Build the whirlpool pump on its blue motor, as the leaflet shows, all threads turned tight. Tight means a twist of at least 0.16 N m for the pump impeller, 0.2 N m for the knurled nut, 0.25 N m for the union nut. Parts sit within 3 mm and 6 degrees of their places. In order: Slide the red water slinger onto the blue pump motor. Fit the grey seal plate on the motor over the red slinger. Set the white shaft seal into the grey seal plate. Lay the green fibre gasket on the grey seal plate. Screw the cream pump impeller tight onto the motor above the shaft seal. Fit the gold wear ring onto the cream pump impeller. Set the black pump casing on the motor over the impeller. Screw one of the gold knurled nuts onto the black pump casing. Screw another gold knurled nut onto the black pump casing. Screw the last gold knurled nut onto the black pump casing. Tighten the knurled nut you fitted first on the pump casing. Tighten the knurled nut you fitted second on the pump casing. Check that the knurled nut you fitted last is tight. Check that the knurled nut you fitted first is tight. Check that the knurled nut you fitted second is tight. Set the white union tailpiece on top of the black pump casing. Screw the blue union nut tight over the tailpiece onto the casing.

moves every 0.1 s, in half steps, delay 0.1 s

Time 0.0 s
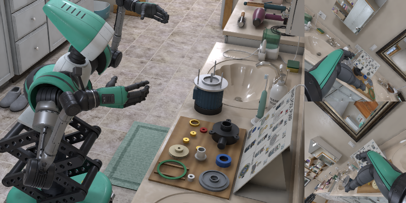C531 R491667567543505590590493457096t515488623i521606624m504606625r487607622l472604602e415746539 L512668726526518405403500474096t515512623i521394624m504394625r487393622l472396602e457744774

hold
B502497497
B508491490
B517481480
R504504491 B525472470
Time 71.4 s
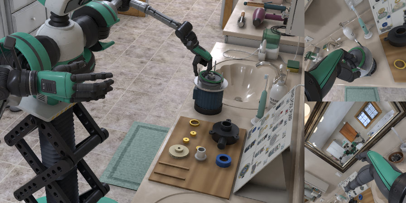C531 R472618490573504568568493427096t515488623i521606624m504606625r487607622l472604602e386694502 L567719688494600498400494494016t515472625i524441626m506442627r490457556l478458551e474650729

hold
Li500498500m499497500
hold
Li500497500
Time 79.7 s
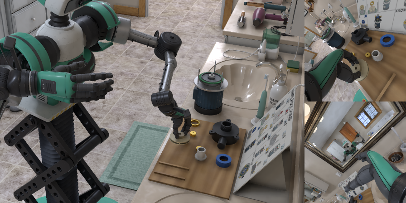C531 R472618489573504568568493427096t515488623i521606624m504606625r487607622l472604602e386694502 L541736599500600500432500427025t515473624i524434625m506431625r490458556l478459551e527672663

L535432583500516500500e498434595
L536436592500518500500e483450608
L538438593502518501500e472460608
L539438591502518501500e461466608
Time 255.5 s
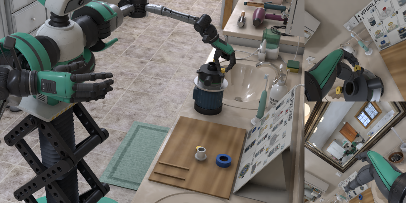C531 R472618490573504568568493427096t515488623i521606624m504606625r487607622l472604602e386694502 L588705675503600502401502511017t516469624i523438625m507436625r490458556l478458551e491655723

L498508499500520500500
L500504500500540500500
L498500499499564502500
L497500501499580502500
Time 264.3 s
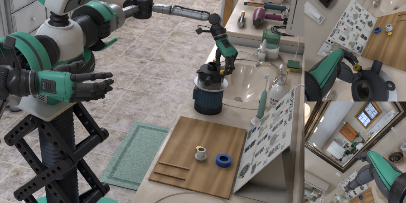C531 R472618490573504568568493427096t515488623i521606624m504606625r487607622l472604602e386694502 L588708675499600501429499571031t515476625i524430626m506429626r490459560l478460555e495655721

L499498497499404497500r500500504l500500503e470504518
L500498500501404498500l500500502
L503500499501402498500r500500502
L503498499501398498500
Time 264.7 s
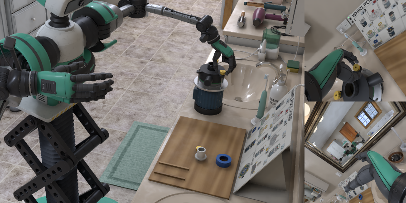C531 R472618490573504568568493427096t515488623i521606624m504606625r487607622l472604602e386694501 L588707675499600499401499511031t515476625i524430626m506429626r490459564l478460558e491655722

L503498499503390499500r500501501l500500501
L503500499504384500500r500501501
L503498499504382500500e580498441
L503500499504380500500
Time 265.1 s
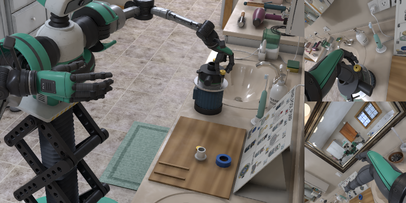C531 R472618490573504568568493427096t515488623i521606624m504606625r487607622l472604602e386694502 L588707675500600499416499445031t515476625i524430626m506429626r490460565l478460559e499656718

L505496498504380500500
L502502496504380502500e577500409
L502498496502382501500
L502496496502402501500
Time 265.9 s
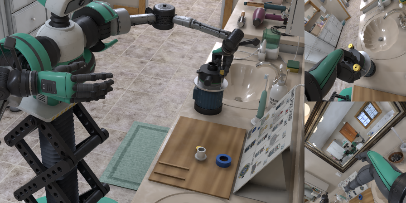C531 R472618490573504568568493427096t515488623i521606624m504606625r487607622l472604602e386694502 L589708674500600499519499402031t515476625i524430626m506429626r490460566l478460559e521656692

L498500504500504500500t500494500i500506500m500506500
L498500505
L498500505500506500500t500494500i499506500m500506500
L497498501500510500500t500495500i499506500m500506500
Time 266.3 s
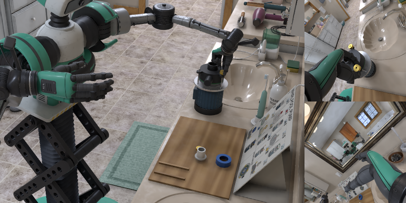C531 R472618490573504568568493427096t515488623i521606624m504606625r487607622l472604602e386694502 L589708675500600499517499402022t515471625i524435626m506434626r490460566l478460559e520656693

L498498499500518500500t500499499i500502499m500502499
L498500499500530500500t500492497i499505498m500504497r500500499l501500499
L498500499500562500500t501484494i499508497m500507496r500500497l501500498
L497500501499594502500t501479493i498511497m500509496l501500497
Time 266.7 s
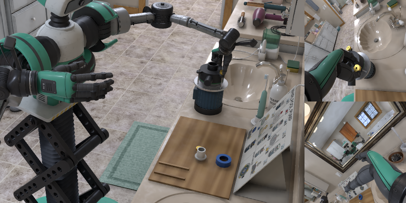C531 R472618490573504568568493427096t515488623i521606624m504606625r487607622l472604602e386694502 L588708675500600500500500400019t516470624i524436625m506436625r490460565l479460559e519656696

L497498501499612502500t501481494r500500497
L497500501497614501500r500500497l500500498
L497500501498614499500l500500498
L498500499498616499500t500482494r500500497l500500498
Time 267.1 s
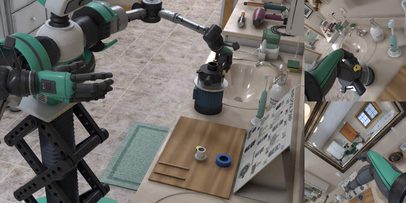C531 R472618490573504568568493427096t515488623i521606624m504606625r487607622l472604602e386694502 L588708675499600500431499428017t516469624i524436626m506437625r491460561l479460556e507656710

L498500499497616501500
L498500499497614501500r500499497l500499498
L497500501497606501500
L497500501497600501500
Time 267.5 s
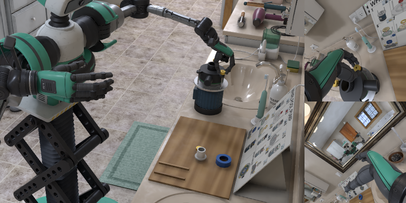C531 R472618490573504568568493427096t515488623i521606624m504606625r487607622l472604602e386694502 L588707675499600501400499509017t515468624i524436626m506436625r491459558l479459553e492655722

L500500500497596501500i498511496r499499498l500499498
L500500500496594500500
L499500502497594501500
L499500502497600501500r500498499
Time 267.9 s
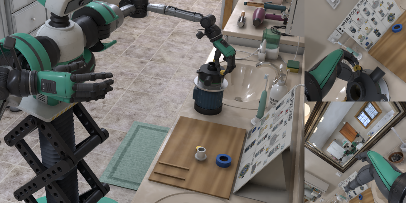C531 R472618490573504568568493427096t515488623i521606624m504606625r487607622l472604602e386694502 L588707675500600500422500562017t515469624i524437625m506436625r490458556l478458551e492655722

L500500500499606502500
L500500500500612500500e580498437
L500500500500614500500
L499498502500610500500
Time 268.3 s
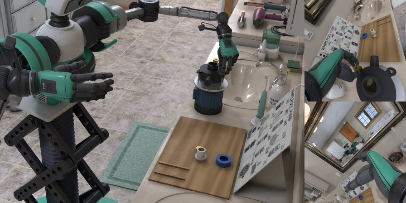C531 R472618490573504568568493427096t515488623i521606624m504606625r487607622l472604602e386693502 L588707675500600500495500600017t515469624i524437625m506437625r490457556l478458551e509655709

L500498500499602502500e588500379
L500498500499572502500
L500496500502534501500
hold
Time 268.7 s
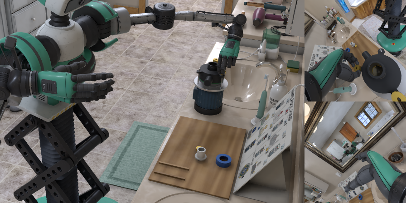C531 R473618489573504568568493427096t515488623i521606624m504606625r487607622l472604602e386694502 L588708675500600498544502590017t516469624i524437625m506437625r490457556l478458551e521655692

hold
L497498501502494501500t500483495i499509498m500507498
L498498499502482501500t500492498i499504499m500503499
L498500499501448498500t501500500i500499500m500500499
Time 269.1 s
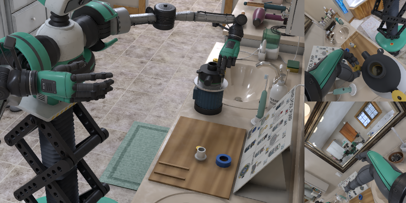C531 R472618490573504568568493427096t515488623i521606624m504606625r487607622l472604602e386694502 L588708675499600500543501590017t515469624i524437625m506437625r490457556l478458551e521655691

L497500501501412498500t501501500m500499500
L497500503501390498500t501501500i500498500m500498500
L497502501500382500500t501501500i500498500m500498500
L498500499499386497500t500503500i500496500m500497500
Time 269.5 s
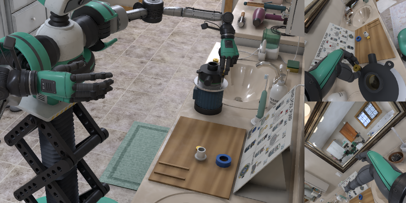C531 R472618490573504568568493427096t515488623i521606624m504606625r487607622l472604602e386694502 L588708675499600501483499599022t515472624i524435625m506434625r490457556l478458551e509655709

L499500497499392497500t500504500i500496500m500496500r500502504l500500503
L501498498499398497500m500496500l500501503
L501498498499402497500t500502500m500498500r500502507l501502506e458502525
L501498498502404496500i500499500r500500504
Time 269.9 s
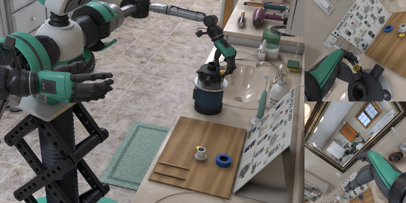C531 R472618490573504568568493427096t515488623i521606624m504606625r487607622l472604602e386694502 L588707675499600500421499561030t515475624i524431625m506430625r490459559l478459554e494655721

L501500498501402498500r500500503l500500503
L503496499501400498500r500500502l500500502
L502500501503396499500r500500502
L502498501503388499500r500500502
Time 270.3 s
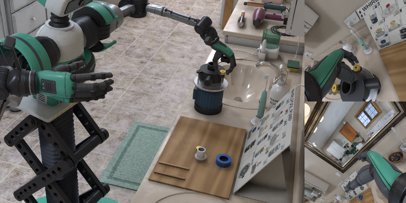C531 R472618490573504568568493427096t515488623i521606624m504606625r487607622l472604602e386694501 L588707675499600499400499497031t515476624i524430625m506430625r490459564l478460558e492655722

L503500499503382499500r500500502l500500501e572502451
L504498500504380500500
L505498498504380500500r500501501e583494425
L501502498504380502500
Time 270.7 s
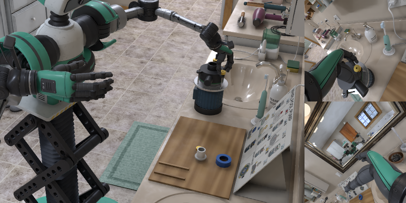C531 R472618490573504568568493427096t515488623i521606624m504606625r487607622l472604602e386694502 L588708675500600498442499418031t515476624i524430625m506430625r490459566l478460559e508655710

L503496497504380502500l501501500
L502498496503382503500
L502498496502414501500
L499500497502460501500
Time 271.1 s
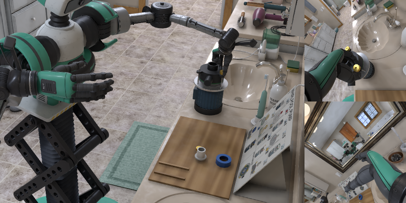C531 R472618490573504568568493427096t515488623i521606624m504606625r487607622l472604602e386694502 L589708674500600499510499400031t515476624i524430625m506430625r490460566l479461559e518656696

hold
hold
L497500503t500499500i500501500m500501500
L498500505499504502500t500495500i500505500m500505500
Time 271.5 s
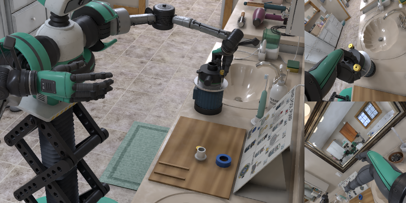C531 R472618490573504568568493427096t515488623i521606624m504606625r487607622l472604602e386694502 L589708674500600500519500402031t515476624i524430625m506430625r490460566l479461559e521656692

L498500505500508500500
L499498502500510500500t500496500i500505500m500505500
L497498501500518500500t500496500i500505500m500505500
L499498502500530500500t500496500i500505500m500505500
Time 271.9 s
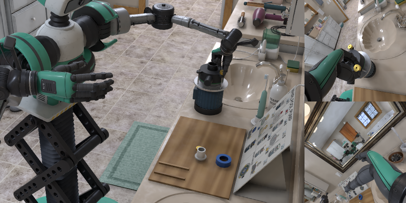C531 R472618490573504568568493427096t515488623i521606624m504606625r487607622l472604602e386694502 L588708675500600499513500401021t515471624i524435625m506435625r490460566l479461559e520656694

L500500500500562500500t500499500i500501500m500501500e471490546
L498502499499594502500t500492497i499503498m500503498r500500499l500499499
L497502501499612502500t501484495i498507498m500506497r500500497l500500498
L497500501497614501500t501480493i498510497m500509496l501500497
